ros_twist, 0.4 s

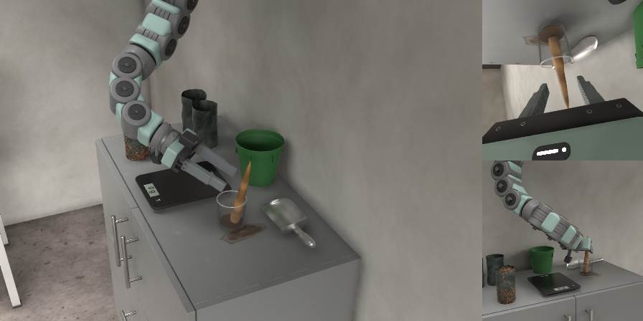R 361 53 129, 65 63 -42, -70 71 -1, 60. Camera 1410 -416 850, -78 38 -51, 43 90 2

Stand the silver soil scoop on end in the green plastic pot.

twist: {linear: {x: -0.013, y: -0.013, z: 0.009}, angular: {x: 0.00, y: 0.00, z: 0.00}}
gripper: {position: 0.060}
